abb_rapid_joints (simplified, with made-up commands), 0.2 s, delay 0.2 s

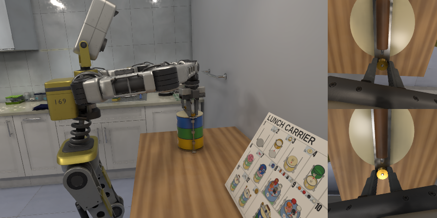R joints 97 29 -92 85 -84 92 142, 495 -119 199, 0 0 -100, 100 7 0, 24. L joints 93 12 -85 69 91 -96 -53, 516 32 200, 0 -1 -100, -94 35 0, 25. Torso joints 457. Base. Camera 134 -1104 481, 22 95 -24, 97 -24 -6
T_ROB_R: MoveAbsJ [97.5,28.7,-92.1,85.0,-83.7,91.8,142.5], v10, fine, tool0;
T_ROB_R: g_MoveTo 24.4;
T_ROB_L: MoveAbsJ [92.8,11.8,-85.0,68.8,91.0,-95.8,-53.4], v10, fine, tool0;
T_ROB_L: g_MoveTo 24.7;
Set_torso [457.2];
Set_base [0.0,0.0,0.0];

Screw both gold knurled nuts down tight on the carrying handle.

T_ROB_R: MoveAbsJ [97.1,28.8,-91.4,85.1,-84.3,92.5,125.5], v20, fine, tool0;
T_ROB_R: g_MoveTo 39.4;
T_ROB_L: MoveAbsJ [93.6,12.4,-86.4,69.6,91.6,-94.7,-35.9], v30, fine, tool0;
T_ROB_L: g_MoveTo 39.7;
